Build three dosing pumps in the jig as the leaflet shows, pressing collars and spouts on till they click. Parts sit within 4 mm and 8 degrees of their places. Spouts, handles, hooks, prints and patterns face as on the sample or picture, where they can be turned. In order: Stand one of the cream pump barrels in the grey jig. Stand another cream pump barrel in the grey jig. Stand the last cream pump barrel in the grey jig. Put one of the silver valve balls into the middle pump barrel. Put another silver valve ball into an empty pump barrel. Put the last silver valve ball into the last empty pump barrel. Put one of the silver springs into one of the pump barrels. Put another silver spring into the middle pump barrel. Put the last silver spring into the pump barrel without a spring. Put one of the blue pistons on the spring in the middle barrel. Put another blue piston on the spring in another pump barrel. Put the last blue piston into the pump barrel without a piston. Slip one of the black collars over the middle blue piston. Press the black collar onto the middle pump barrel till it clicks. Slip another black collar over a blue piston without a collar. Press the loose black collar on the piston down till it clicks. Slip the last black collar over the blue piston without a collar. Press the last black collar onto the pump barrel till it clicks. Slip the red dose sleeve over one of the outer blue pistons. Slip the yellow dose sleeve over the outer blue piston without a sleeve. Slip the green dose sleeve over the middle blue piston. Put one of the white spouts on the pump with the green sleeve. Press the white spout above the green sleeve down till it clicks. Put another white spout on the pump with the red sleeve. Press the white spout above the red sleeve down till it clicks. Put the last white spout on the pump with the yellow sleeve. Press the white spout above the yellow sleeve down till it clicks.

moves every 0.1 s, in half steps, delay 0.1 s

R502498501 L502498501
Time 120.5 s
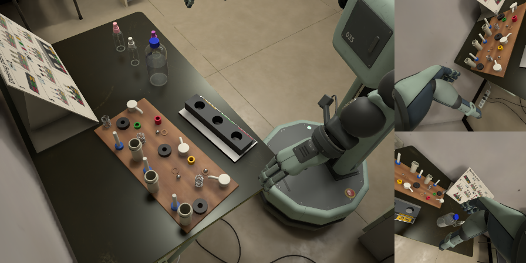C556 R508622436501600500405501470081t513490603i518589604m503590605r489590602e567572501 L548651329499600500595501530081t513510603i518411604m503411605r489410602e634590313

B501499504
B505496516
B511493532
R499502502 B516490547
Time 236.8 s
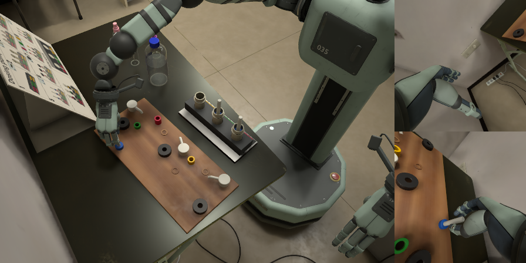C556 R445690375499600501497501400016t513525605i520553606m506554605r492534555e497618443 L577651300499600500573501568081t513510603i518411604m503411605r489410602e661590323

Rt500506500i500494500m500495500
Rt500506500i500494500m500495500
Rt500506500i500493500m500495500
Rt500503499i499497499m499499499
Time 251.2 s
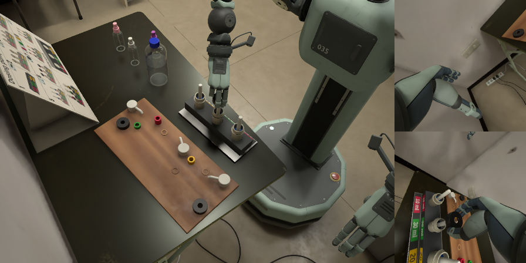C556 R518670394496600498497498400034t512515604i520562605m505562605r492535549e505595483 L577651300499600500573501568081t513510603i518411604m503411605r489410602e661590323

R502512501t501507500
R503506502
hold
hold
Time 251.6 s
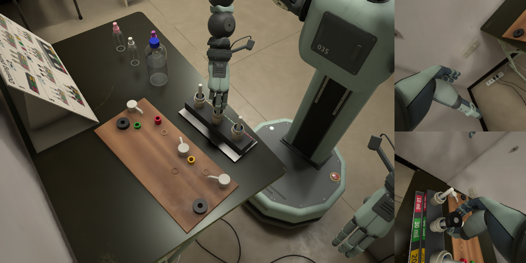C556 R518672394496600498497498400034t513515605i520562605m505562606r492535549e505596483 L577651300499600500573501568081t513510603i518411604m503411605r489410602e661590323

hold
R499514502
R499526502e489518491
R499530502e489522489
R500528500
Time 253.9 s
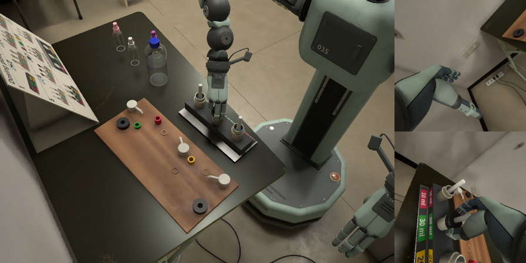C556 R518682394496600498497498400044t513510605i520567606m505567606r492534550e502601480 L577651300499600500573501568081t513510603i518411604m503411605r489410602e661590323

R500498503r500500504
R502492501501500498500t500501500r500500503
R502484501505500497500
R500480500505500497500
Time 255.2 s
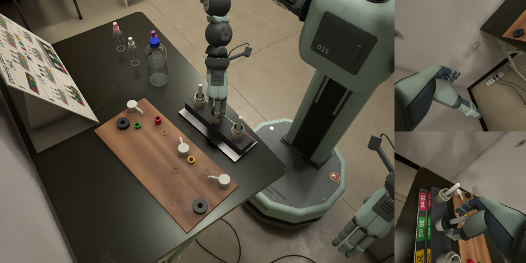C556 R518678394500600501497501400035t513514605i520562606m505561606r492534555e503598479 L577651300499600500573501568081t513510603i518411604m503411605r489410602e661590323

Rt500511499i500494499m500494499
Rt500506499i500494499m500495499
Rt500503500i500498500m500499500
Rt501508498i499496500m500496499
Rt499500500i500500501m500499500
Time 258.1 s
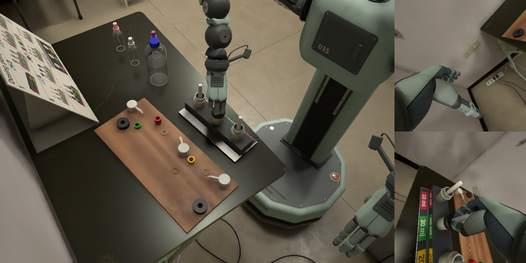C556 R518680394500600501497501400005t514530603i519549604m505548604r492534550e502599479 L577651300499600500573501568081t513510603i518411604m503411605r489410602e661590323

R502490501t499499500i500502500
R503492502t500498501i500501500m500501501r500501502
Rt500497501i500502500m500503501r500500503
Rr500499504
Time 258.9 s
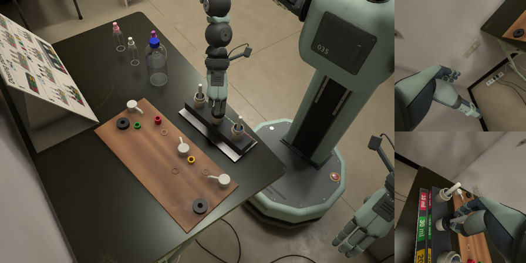C556 R518679394500600502497502400013t513526604i519552605m505552605r492534555e503598479 L577651300499600500573501568081t513510603i518411604m503411605r489410602e661590323

Rt500493500i500507500m500507500
Rt500490500i500510500m500510500
Rt500489500i500511500m500511500
Rt500489500i500510500m500510500
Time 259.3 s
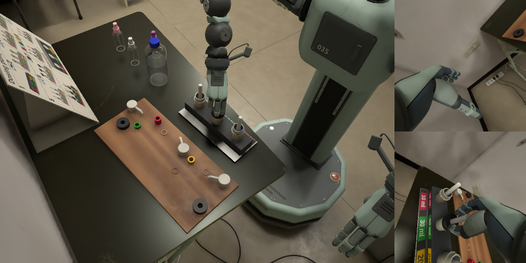C556 R518679394500600502497502400029t513519604i519560605m505561605r492534555e503598479 L577651300499600500573501568081t513510603i518411604m503411605r489410602e661590323

hold
hold
hold
hold
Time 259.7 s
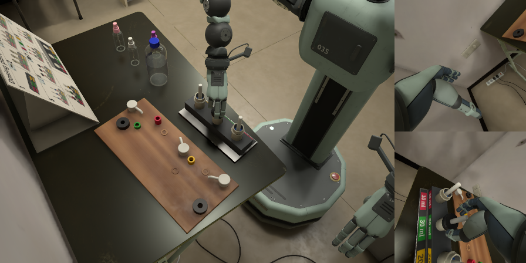C556 R518679394500600502497502400046t513510604i519568605m505569605r492534555e503598479 L577651300499600500573501568081t513510603i518411604m503411605r489410602e661590323

hold
R502504501
R500512500
R500516500
R500516500498500499500
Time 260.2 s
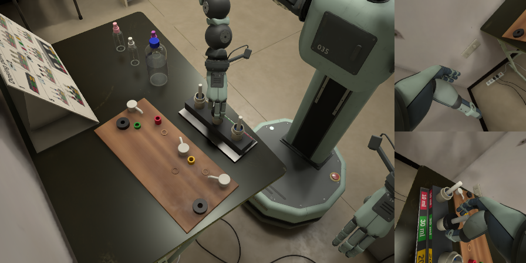C556 R518681394500600502497502400046t513510604i519568605m505569605r492534555e502599478 L577651300499600500573501568081t513510603i518411604m503411605r489410602e661590323

R500514503
hold
hold
hold
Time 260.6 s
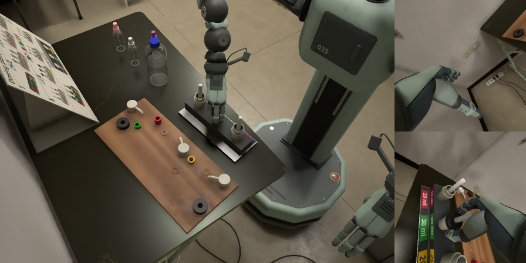C556 R518683394500600501497501400046t513510604i519568605m505569605r492534555e502600478 L577651300499600500573501568081t513510603i518411604m503411605r489410602e661590323

Rt500505500i500496500m500496500
Rt500506500i500495500m500495500
Rt500506500i500495500m500495500
Rt500505500i500496500m500495500
Ri500496500m500495500
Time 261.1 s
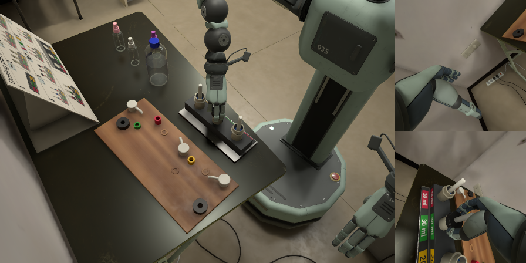C556 R518683394500600501497501400036t513515604i520564605m505563605r492534555e502600478 L577651300499600500573501568081t513510603i518411604m503411605r489410602e661590323

Rt500502500i500500501m500499500
Rt500506499i500499500m500498499r500500498
Rt500509499i500498500m500498499
R502494501t501510499i500495499m500495499r500500497
R502488501
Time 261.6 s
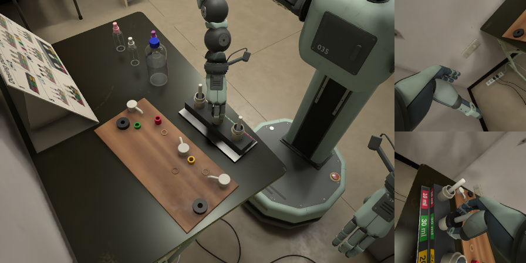C556 R518683394500600501497501400035t513516604i520563605m505563605r492534554e502600478 L577651300499600500573501568081t513510603i518411604m503411605r489410602e661590323

R502486501m500494499r500500498
Rr500500498
Rr500500498
hold
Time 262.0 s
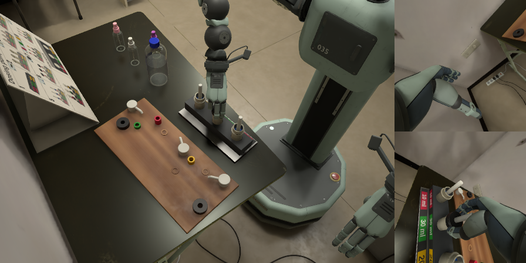C556 R518681394500600501497501400034t513516605i520563605m505562606r492534551e502599479 L577651300499600500573501568081t513510603i518411604m503411605r489410602e661590323

Rr500500498
R502502501
R502510501
R502514501r500501498
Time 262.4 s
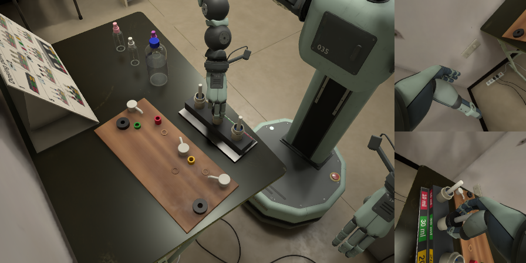C556 R518682394500600501497501400034t513516605i520563605m505562606r492534549e502600478 L577651300499600500573501568081t513510603i518411604m503411605r489410602e661590323

hold
hold
hold
Rt500507499i499497500m500497499r500501500
Rt500502500i500499500m500499500
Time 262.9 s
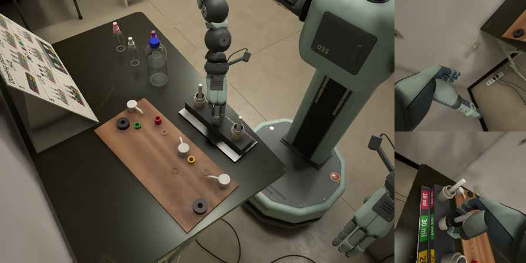C556 R518683394500600501497501400035t513515605i520563605m505563606r492536547e502600478 L577651300499600500573501568081t513510603i518411604m503411605r489410602e661590323

Rt500499500i500501500m500501500r500499500
Rr500499500
Rt500499500i500501500m500501500
Rt500499500i500501500m500501500
Rt500497500i500503500m500503500
Rt500494500i500507500m500507500r500500502
Ri500506500r500499505
Rr500500506
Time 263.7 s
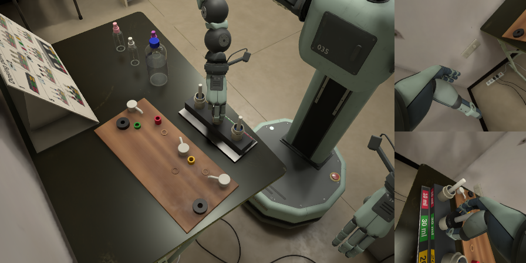C556 R518683394500600501497501400043t513512605i520567605m506567606r492535548e502600478 L577651300499600500573501568081t513510603i518411604m503411605r489410602e661590323

Rr500499505
Rr500500503
R500496503r500500502
R500482503
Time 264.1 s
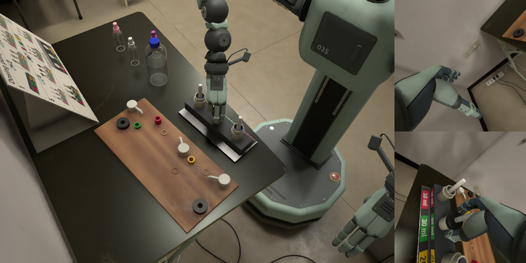C556 R518683394500600501497501400050t513508605i520571605m506571606r492534554e502600478 L577651300499600500573501568081t513510603i518411604m503411605r489410602e661590323

R502464501
R502448501e513482513
R502438501e515478514
R499426494e517470511
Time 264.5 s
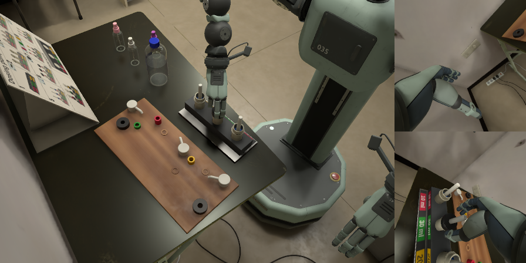C556 R518675394500600501497501400050t513508605i520571605m506571606r492534555e504596481 L577651300499600500573501568081t513510603i518411604m503411605r489410602e661590323

R498424483
R491462453
R485508419
R482536400
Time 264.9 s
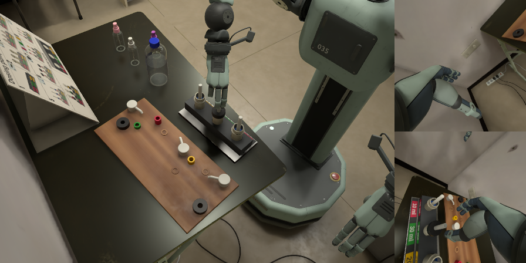C556 R516664387500600501497501400050t513508605i520571605m506571606r492534555e506590473 L577651300499600499573501568081t513510603i518411604m503411605r489410602e661590323

R481544398
R481544401
R482542402
R481542404499500502500
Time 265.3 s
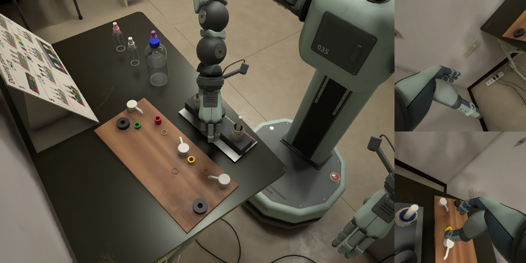C556 R512672368501600502497502400050t513508605i520571605m506571606r492534555e504591455 L577651300499600500573501568081t513510603i518411604m503411605r489410602e661590323

R481544404e508546402
R481544404
R481544404
R482540410
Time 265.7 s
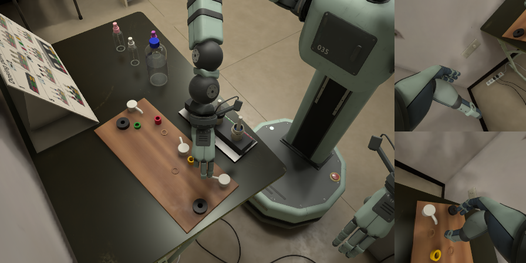C556 R507683344500600502498502400050t513508605i520571605m506571606r492534555e507602429 L577651300499600500573501568081t513510603i518411604m503411605r489410602e661590323

R485540419
R488538447
R493532477
R497520495
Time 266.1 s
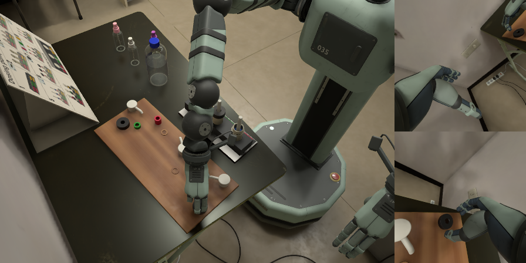C556 R504692329500600502498502400050t513508605i520571605m506571606r492534555e511611417 L577651299499600500573501568081t513510603i518411604m503411605r489410602e661590323

hold
hold
hold
hold
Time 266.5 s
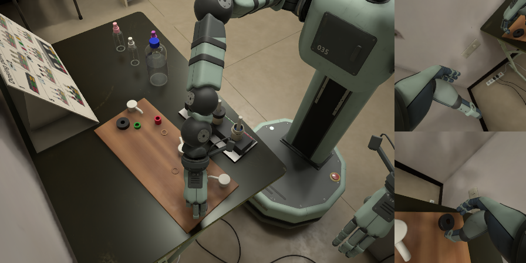C556 R504694329500600501498501400050t513508605i520571605m506571606r492534555e512612416 L577651300499600500573501568081t513510603i518411604m503411605r489410602e661590323

hold
R499498504
R498496506
hold
hold
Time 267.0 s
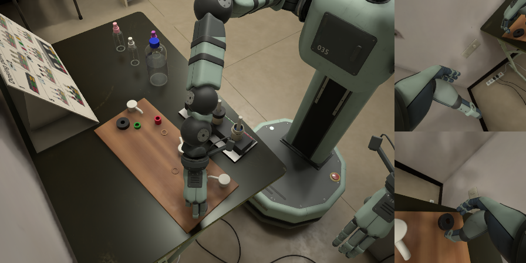C556 R504693329500600501498501400050t513508605i520571605m506571606r492534555e511612417 L577651300499600500573501568081t513510603i518411604m503411605r489410602e661590323

hold
R504508501
R508518499
R507526501
R503528502
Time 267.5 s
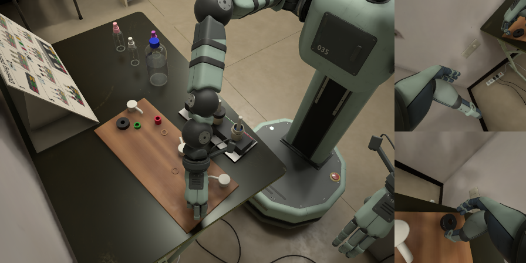C556 R505697329500600501498501400050t513508605i520571605m506571606r492534555e512614416 L577651300499600500573501568081t513510603i518411604m503411605r489410602e661590323

R500524503
R500516503
R500508503
hold
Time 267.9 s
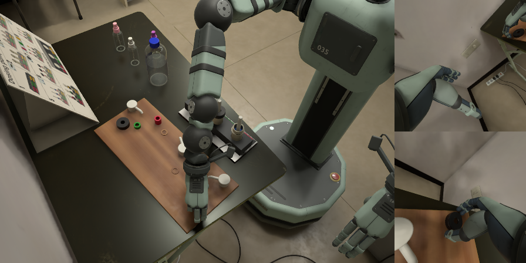C556 R505701329500600501498501400050t513508605i520571605m506571606r492534555e512617415 L577651300499600500573501568081t513510603i518411604m503411605r489410602e661590323

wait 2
Rt500502500i500496500m500496500
Rt500506500i500493500m500493500
Rt500509500i500490500m500493500
Rt500509500i500495500m500494500
Rt500504500i500495500m500495500
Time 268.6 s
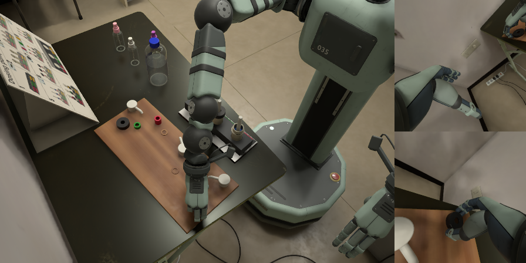C556 R505701329500600501498501400037t513514605i520563605m506564606r492534555e512617415 L577651300499600500573501568081t513510603i518411604m503411605r489410602e661590323

Rt500501499i500498499m500498499
Rt500505499i499496500m500497499r500500499
Rt500509498i499496499m500497498r500500497
R502490507m500497499
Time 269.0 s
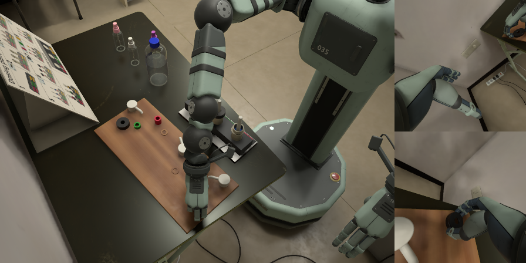C556 R505701329500600501498501400035t513514605i520561605m505562605r492534555e512617415 L577651300499600500573501568081t513510603i518411604m503411605r489410602e661590323

R504474511t501510499i500495499m500496499
R512458530t501509499m500495499r500500498
R525446555r500500498e475450551
R535438578r500500498
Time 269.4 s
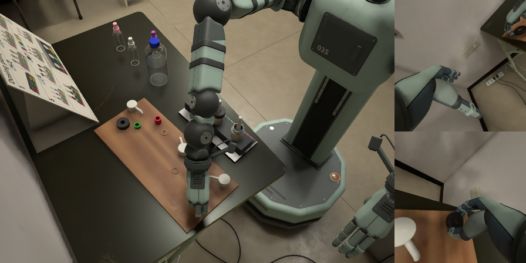C556 R507695333500600501497501400034t513515604i520561605m506562605r492534551e509609421 L577651300499600500573501568081t513510603i518411604m503411605r489410602e661590323

R538436588
R539436589r500500498
R541436588
R541436588
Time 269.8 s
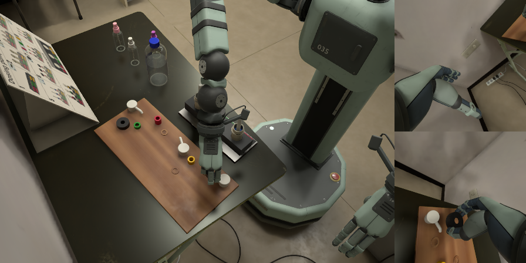C556 R515681350500600500497500400034t513515605i520561605m506562605r492534549e506596438 L577651300499600500573501568081t513510603i518411604m503411605r489410602e661590323

R541436588r500501498
R539436586e503462584
R539440584
R530460569
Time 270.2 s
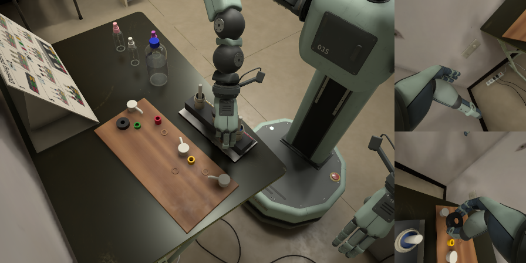C556 R524668368500600500497500400034t513515605i520561605m506562605r492535547e507587456 L577651300499600500573501568081t513510603i518411604m503411605r489410602e661590323

R520488546r499501500
R510506523
hold
R502502501
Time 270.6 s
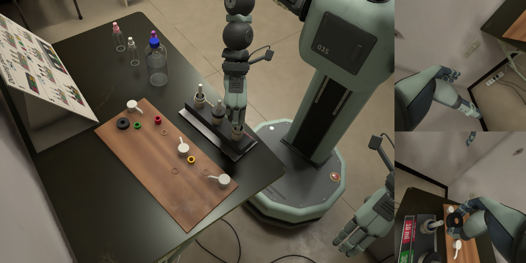C556 R527665376500600501497501400034t513515605i520561605m506562605r491536547e507586461 L577651300499600500573501568081t513510603i518411604m503411605r489410602e661590323

hold
hold
hold
hold
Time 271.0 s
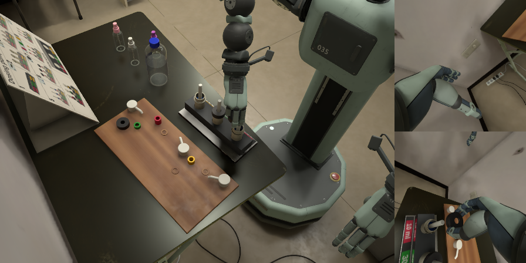C556 R528666376500600501497501400034t513515605i520561605m506562605r491536547e507586460 L577651300499600500573501568081t513510603i518411604m503411605r489410602e661590323

R502500501
hold
R502500501
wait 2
R510500510498500499500
R520504520
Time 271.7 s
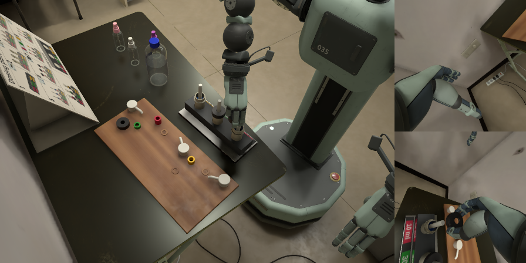C556 R528666377501600501497501400034t513515605i520561605m506562605r491536547e507586461 L577651300499600500573501568081t513510603i518411604m503411605r489410602e661590323

R521510522497500500500
R516516515
R508520509
R503520505
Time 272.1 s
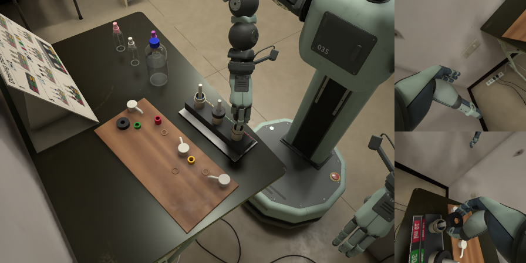C556 R532669380500600500497500400034t513515605i520561605m506562605r491536547e507587461 L577651300499600500573501568081t513510603i518411604m503411605r489410602e661590323

R502518501
R502514501
hold
hold
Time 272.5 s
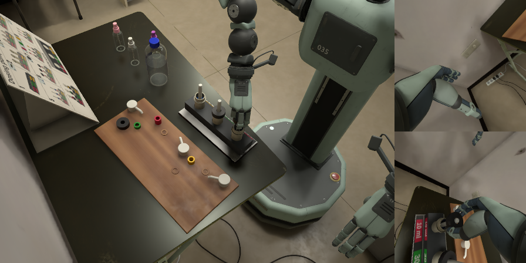C556 R532672380500600500497500400034t513515605i520561605m506562605r491536547e506588459 L577651300499600500573501568081t513510603i518411604m503411605r489410602e661590323

hold
R499512502
R499526502
R500532500
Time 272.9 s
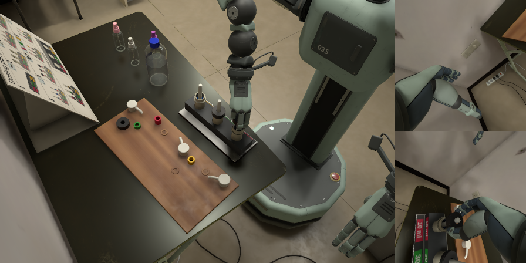C556 R532675380500600500497500400034t513515605i520561605m506562605r491536547e505590458 L577651300499600500573501568081t513510603i518411604m503411605r489410602e661590323

R500530500
R502522501
R500516503
R502514504
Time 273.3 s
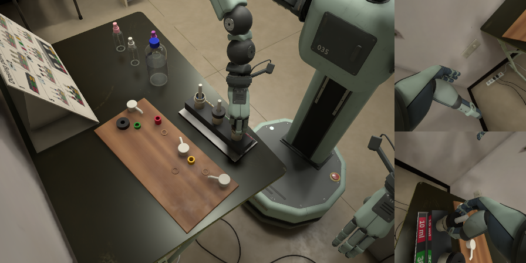C556 R532680379500600500497500400034t513515605i520561605m506562605r491536547e504592456 L577651300499600500573501568081t513510603i518411604m503411605r489410602e661590323

R500514503
R500510503
hold
hold
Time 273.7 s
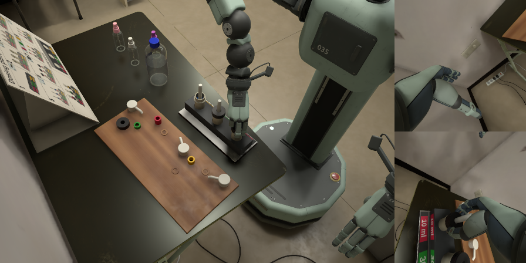C556 R532683380500600500497500400034t513515605i520561605m506562605r491536547e503594455 L577651300499600500573501568081t513510603i518411604m503411605r489410602e661590323

R502498501
Rt501507499i499496500m500497500
Rt500502500i500499500m500499500
Rt500499500i500501500m500500499
Rm500501500
Rt500499500i500501500m500501500
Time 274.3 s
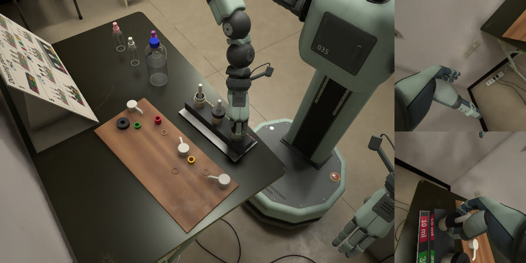C556 R532682380500600500497500400036t513514605i521562605m506563605r491536547e503594455 L577651300499600500573501568081t513510603i518411604m503411605r489410602e661590323

Rt500499500i500501500m500501500
Rt500497500i500503500m500503500
Rt500496500i500505500m500504500r500499502
Rt500497500m500504500r501498505
